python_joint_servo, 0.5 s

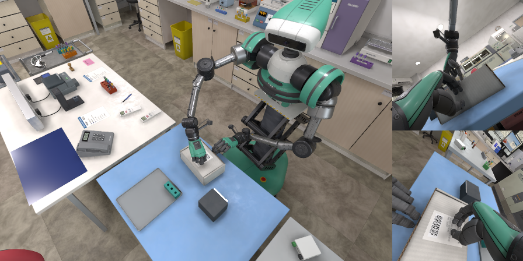R joints 87 20 -102 63 113 -46 -47, 573 0 91, -1 -6 -100, 20 98 -6, 11, tips 15 33 124, 24 59 124, 6 59 124, -10 40 66, -22 39 60. L joints 25 20 -80 89 -78 -76 108, 457 -13 46, 85 0 -53, -53 -1 -85, 19, tips 15 -30 124, 24 -64 125, 7 -64 125, -10 -41 66, -21 -39 60. Torso joints 243. Base. Camera 949 535 1070, -36 -55 -75, -82 57 -2
right.servo_j([1.521, 0.342, -1.775, 1.101, 1.970, -0.807, -0.819])
right.gripper.move(0.011)
right.move_thumb(0.015, 0.033, 0.124)
right.move_index(0.024, 0.059, 0.124)
right.move_middle(0.006, 0.059, 0.124)
right.move_ring(-0.010, 0.040, 0.066)
right.move_little(-0.022, 0.039, 0.060)
left.servo_j([0.437, 0.343, -1.393, 1.553, -1.354, -1.327, 1.891])
left.gripper.move(0.019)
left.move_thumb(0.015, -0.030, 0.124)
left.move_index(0.024, -0.064, 0.125)
left.move_middle(0.007, -0.064, 0.125)
left.move_ring(-0.010, -0.041, 0.066)
left.move_little(-0.021, -0.039, 0.060)
torso.move(0.243)
base.move(0.000, 0.000, 0.000)

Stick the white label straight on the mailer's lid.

right.servo_j([1.576, 0.456, -1.870, 1.371, 1.888, -0.702, -0.648])
right.gripper.move(0.014)
right.move_thumb(0.015, 0.034, 0.124)
right.move_index(0.024, 0.062, 0.126)
right.move_middle(0.006, 0.062, 0.126)
right.move_little(-0.021, 0.039, 0.059)
left.servo_j([0.437, 0.343, -1.392, 1.555, -1.353, -1.326, 1.889])
left.move_thumb(0.016, -0.030, 0.124)
